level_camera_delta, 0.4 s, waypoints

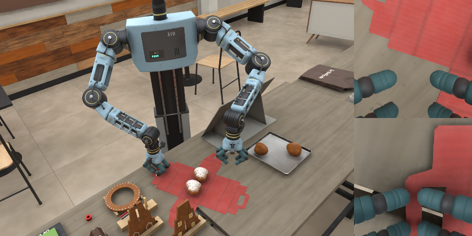R -190 942 969, 0 100 0, 88 0 -48, 6, tips 19 -10 109, 19 12 109, -19 12 109, -19 -10 109. L 157 856 900, -6 99 -14, -98 -3 19, 28, tips 19 22 109, 19 -22 109, -19 -22 109, -19 23 109. Base. Camera 939, -5 55 83, 100 10 0

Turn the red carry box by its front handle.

R436501496500465500494t500503498i500494496m500494496r500507495 L502514533511489496501t500500501i500500500m500500500r500501500 B500500500
